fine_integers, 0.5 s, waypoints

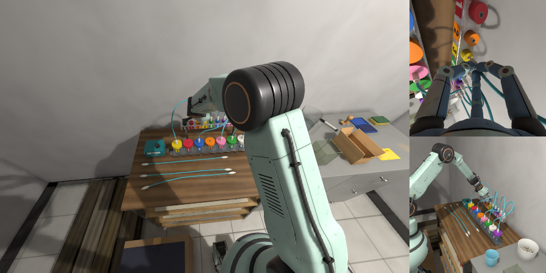R 657 142 1003, 63 -18 -76, 73 -20 65, 6, tips 0 -15 147, 9 2 144, -9 2 144. Base. Head -6 50. Camera 47 202 1552, 64 -7 -77, -11 -99 0
65708,14152,100292,20007,15216,5522,610,0,-1498,14747,860,153,14385,-931,152,14399,0,0,0,-1052,8718

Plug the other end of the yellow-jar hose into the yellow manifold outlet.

65885,13932,99692,20012,15208,5529,0,0,-1433,14727,-586,-170,13547,381,22,13764,-1,-3,2,-1059,8718
